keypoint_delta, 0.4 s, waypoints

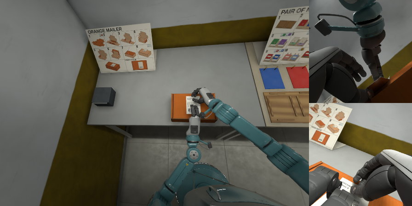R 114 735 326, -46 85 23, 0 -27 96, 6, tips 16 36 124, 21 59 126, 4 56 125. L 102 723 248, 4 46 89, -2 89 -46, 28, tips 15 -22 124, 21 -66 125, 4 -65 125. Base. Camera 1648, -14 91 38, 99 15 0

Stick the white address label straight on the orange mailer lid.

R500510501502504484502499508t498492501i500500500m500508503 L500499494500496502500504498t500498500i500500500m500500500 B500500500
